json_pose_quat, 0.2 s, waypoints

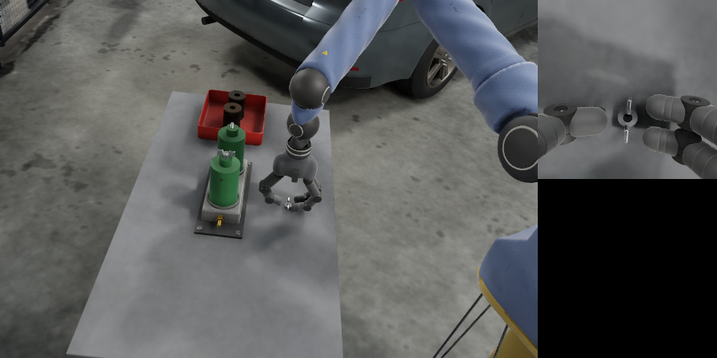R 408 -592 12, 0 0 -100, -90 44 0, 30, tips 0 -28 158, 15 25 160, -15 25 160. Base. Camera 926 240 928, -36 -67 -65, -91 39 10
{"arm": {"position": [0.408, -0.592, 0.012], "rotation": [0.000, -0.531, 0.847, -0.003], "gripper": 0.030, "thumb": [0.000, -0.028, 0.158], "index": [0.015, 0.025, 0.160], "middle": [-0.015, 0.025, 0.160]}, "base": [0.000, 0.000, 0.000]}

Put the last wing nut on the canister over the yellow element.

{"arm": {"position": [0.408, -0.592, 0.005], "thumb": [0.000, -0.027, 0.158], "index": [0.015, 0.026, 0.160], "middle": [-0.015, 0.026, 0.160]}}
